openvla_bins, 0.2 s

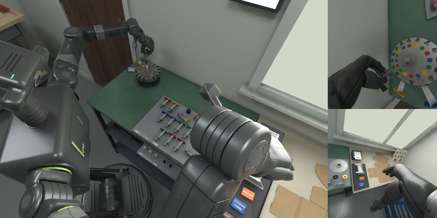R 180 123 406, 2 59 80, 98 -19 12, 96, tips 15 -12 123, 21 106 124, 4 106 125, -13 107 122, -28 104 102. L -117 -369 1240, -25 31 92, -97 -9 -23, 1, tips 16 -39 124, 24 -55 125, 6 -54 125, -10 -43 56, -22 -42 51. Base. Camera 943, -1 -59 -80

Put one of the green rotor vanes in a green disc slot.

128 128 128 128 128 128 255 128 128 128 128 128 128 128 128 128 128 128 128 128 128 128 127 126 154 128 125 124 0 128 128 128 128 128 128 128 128 128 128 128 128 128 128 128 128 128 128
